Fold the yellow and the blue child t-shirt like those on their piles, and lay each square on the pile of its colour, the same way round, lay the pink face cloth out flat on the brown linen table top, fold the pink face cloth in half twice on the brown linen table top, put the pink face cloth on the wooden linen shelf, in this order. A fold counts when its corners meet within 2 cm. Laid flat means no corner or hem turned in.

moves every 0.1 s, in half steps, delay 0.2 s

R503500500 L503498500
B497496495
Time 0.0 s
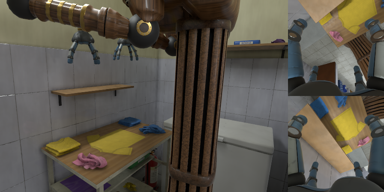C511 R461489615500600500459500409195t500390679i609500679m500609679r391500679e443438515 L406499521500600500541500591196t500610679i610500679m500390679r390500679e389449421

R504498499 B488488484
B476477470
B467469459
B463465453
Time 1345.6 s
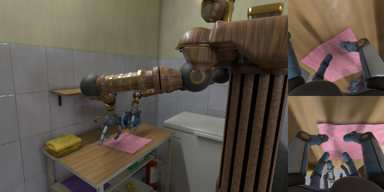C511 R471633591479594474523479405066t500457679i543500679m500543678r457500679e586542616 L442634544501600504407500537040t500530679i646500657m500470679r357500660e444529443

R472506507 L475510510498514501500
R478506505499500498500 L479506506500512503500
hold
L499498498
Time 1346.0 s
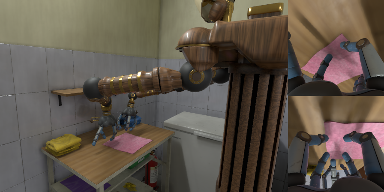C511 R464635593482594471524476406066t500457679i543500679m500543678r457500679e578544612 L435637547502600503412501548040t500530679i646500657m500470679r357500660e445531447

hold
hold
hold
hold
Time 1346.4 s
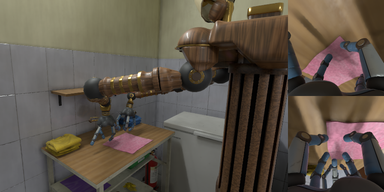C511 R463635593482594471524476406066t500457679i543500679m500543678r457500679e578544612 L435637547502600503413500549040t500530679i646500657m500470679r357500660e445531447

R502498499 L502498499
L503498500
hold
R502498499
hold
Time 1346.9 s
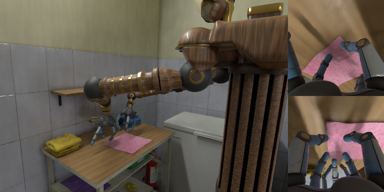C511 R463635593482594471524476406066t500457679i543500679m500543678r457500679e578544612 L435637547501600503413500549040t500530679i646500657m500470679r357500660e445531447

hold
R503508498 L503510498
R505522496e492512493 L503522498e508514514
R505528496e491514492 L504528499500502500500e510518515
R505526496e493516491 L504526499e508520514
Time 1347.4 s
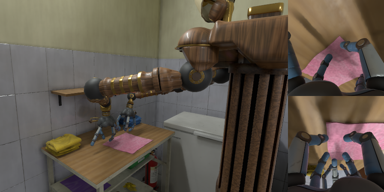C511 R464638593482594471524476406066t500457679i543500679m500543678r457500679e578545612 L435640547502600503413500549040t500530679i646500657m500470679r357500660e446532448

R505522496e494516492 L506524498e511520511
R506518498501500502500e494514492 L503518498e507518509
R504514499 L503514498e507518509
R503512498 L503512498e506514508
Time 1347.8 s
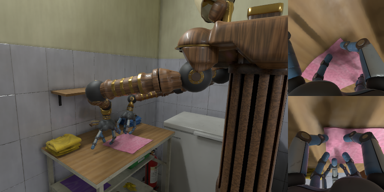C511 R464643593482594471524476406066t500457679i543500679m500543678r457500679e578548611 L436646548502600503413500550040t500530679i646500657m500470679r357500660e447535449

R502506496 Le505508509
hold
Lm500499500
hold
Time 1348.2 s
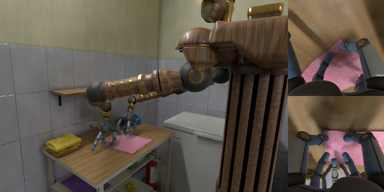C511 R465645593481594472524476406066t500457679i542500679m500543678r457500679e579549611 L436647548502600503413500550040t500530679i646500657m500470679r357500660e447536449

Ri501501500
hold
L500500497
R500502497 L502502499t500501501
R500504497i501500501 L502506499
Lm500499501
hold
L500504497
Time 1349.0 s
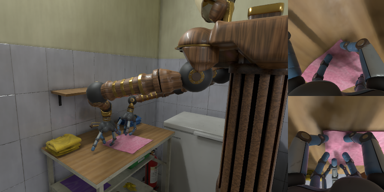C511 R465645593481594472524477406066t500458678i542500679m500543678r457500679e578549610 L436647548501600503413500550040t500530679i646500657m500470678r357500660e447537449

Rt500499501
Lm500498501
Ri502499501
R502504496
hold
Lt500502501
hold
Rt500501501i500499501m500499501r502500500 Lt500499501m500500501r497500497
R503504498t500505500i496499500m500496500r506500499 L503504498t500495500m500504500
R506504498t500505500i495500500r506500500 L505504496m500505500
R506506498t500506500i495500500m500494500r505500500 L506504495t500494500m500505500
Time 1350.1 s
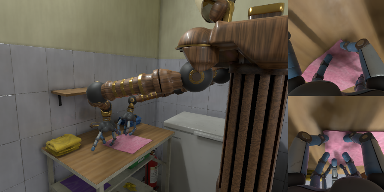C511 R465645593481594472524477406063t500460679i541500679m500542679r459500679e578549611 L436647548501600503413500550038t500528679i646500657m500471679r358500661e447537449

R506504498t500505500i496500500m500495500r505500500 L508504494t500495500m500504500
R507504499t500504500i496499500m500495500r505500500 L508504494t500495500m500504500
R507504499t500504501i496499501m500495500r505500500 L508504494t500495500m500504500
R507502499t500503501i497499501m500495500r505500500 L508504494t500495500m500504501
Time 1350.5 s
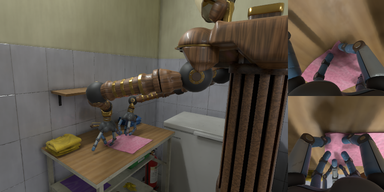C511 R466646593481594472524477406049t500468678i534501678m500536679r465500679e580549611 L437647547501600503413500550025t500521679i646500657m500477678r358500661e447537449

R507504499t500503501i497499501m500495500r505500500 L508504494t500496500m500503501
R507504499t500505500i496499500m500495500r505500500 L508504494t500496500m500504500
R507504499i496499501m500495500r505500500 L508504494t500496500m500504500
R507504499t500504501i496499501m500495500r506500500 L508504494t500495500m500504501
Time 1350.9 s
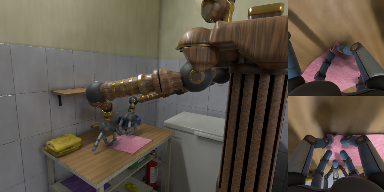C511 R467646593481594472524477406037t500474678i529501678m500531679r471500679e581550611 L438647546501600503413499550014t500516679i646500657m500482678r358500661e447537448

R507502499t500504501i497499501m500495500r506500500 L508504494t500500499m500504501
R507504499t500504501i496499501m500494500r506500500 L508504494t500500499m500505500
R507504499t500505500i496499500m500494500r506500500 L508506494t500495498m500503499
R507504499t500505500i496499500m500494499r506500499 Lt500490496i497500503m500506496r498500498
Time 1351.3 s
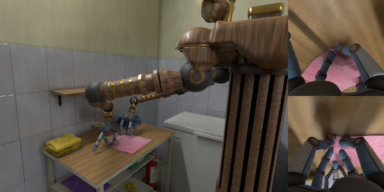C511 R468646594481594472524476406025t500480679i523501679m500525679r477500679e582550612 L439647546501600503413499550012t500518680i646500657m500486679r358500661e446536447

R507504499t500505500i495499500m500494499r506500499 Lt500487494i494500505m500510493r502500502
R507504499t500505500m500494500r506500500 Lt500490495i492500506m500510494r506500505
R507504499t500505500i496498500r505500500 Li492500506r508500506
R507504499t500505500i496498500m500495500r505500500 Li492500506r508500506
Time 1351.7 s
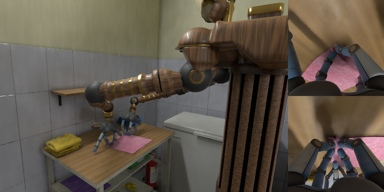C511 R469647594481594472524476406013t500486679i518502678m500518679r484500679e583550612 L439648546501600503413500550003t500511678i641500662m500489677r361500663e446537447

R507504499t500505500i496497501m500494500r506500500 Li492500505r506500504
R510504500t500500499i495497500r506500499 Li492500505r506500504
R510504500t500499499i494496500m500494499r507500499 Li492500505
Ri499496499m500492499r509500500 Li493500504r505500503
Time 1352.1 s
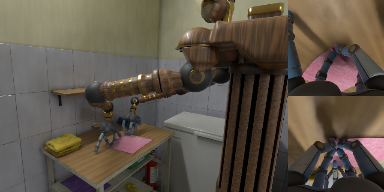C511 R470646594481594472524476406005t500489680i515504680m500514680r487500681e584550612 L439648545501600503413500550003t500511678i631500668m500489677r369500670e446537447

Rm500492500r509500500 Li493500504
R503504500i500497499m500491500r510500498 Li493500504r503500502
Ri497497499m500489498 Li494500503r504500502
R503502500t500505498i492497497m500489493r511500494 Li494500503
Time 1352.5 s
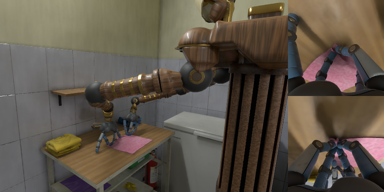C511 R471646594481594471524476406005t500487679i515503679m500512683r491500683e585550612 L439648545501600503413500550003t500511678i623500673m500489677r374500673e446537447

Rt500508496i488497494m499485489r516500491 Li495500503r502500501
Rt500510495i485498492m499483487r519501490 Lr502500501
R503504500500500500500 Lr503500501
Lr502500501
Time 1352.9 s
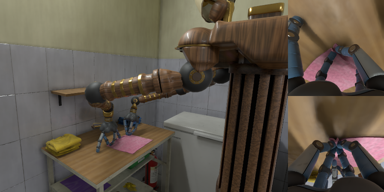C511 R471646594481594471524476406002t500487679i514503679m501509681r492499682e585550612 L439648546501600503413500550003t500511678i617500676m500489677r377500674e446537447

Rt500509495 Li499500500r502500501
Lr503500501
Lr503500501
Rm499483490
Lr503500501
R503502500 L503502498
R504496499 L505496496
R505490496 L505490496
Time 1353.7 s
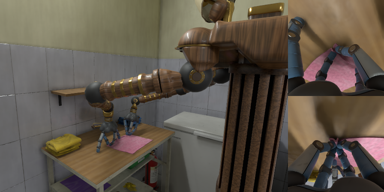C511 R471646594481594471524476406002t500487679i514503679m501509681r492499683e585551613 L440648545501600503413500550003t500511678i615500677m500489677r384500677e446537447

R505484496 L506484498
R505480496 L508480497
R505480493e494488502 L506480495
R505482493 L505480496
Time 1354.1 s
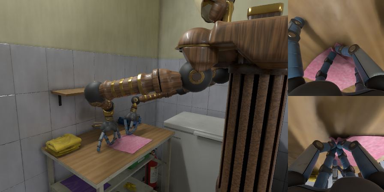C511 R472644594481594471524476406002t500487679i514502679m501509681r492499683e586549613 L441645545501600503413500550003t500511678i615500677m500489677r384500677e446535446

R503482495 L505480496
R503482495 L505482496e499490506
R505486496 L503488498
hold
